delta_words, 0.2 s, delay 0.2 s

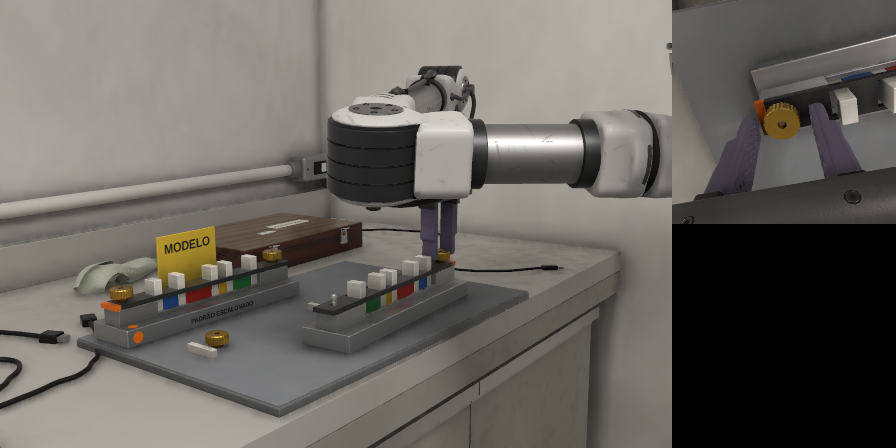R 143 234 1099, -1 100 0, -59 0 -80, 40. Camera 317, 0 18 98, 100 2 0

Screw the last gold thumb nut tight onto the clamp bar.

R left 29 up 30 near 21 ccw 11
